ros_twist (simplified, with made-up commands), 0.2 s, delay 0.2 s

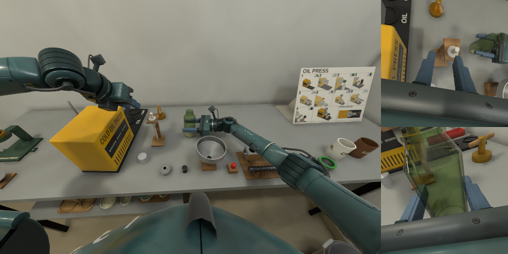R 586 53 61, 11 98 -17, 99 -12 0, 57. L 482 233 241, 61 -16 -77, -11 -99 12, 30. Base. Head 3 43. Camera 111 5 490, 73 4 -68, 6 -100 0

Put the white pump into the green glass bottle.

right_twist: {linear: {x: 0.000, y: 0.000, z: 0.000}, angular: {x: 0.00, y: 0.00, z: 0.00}}
right_gripper: {position: 0.047}
left_twist: {linear: {x: -0.003, y: -0.012, z: -0.011}, angular: {x: 0.04, y: -0.04, z: -0.09}}
left_gripper: {position: 0.030}
cmd_vel: {linear: {x: 0.000, y: 0.000}, angular: {z: 0.00}}
head: {pan: 0.00, tilt: 0.00}
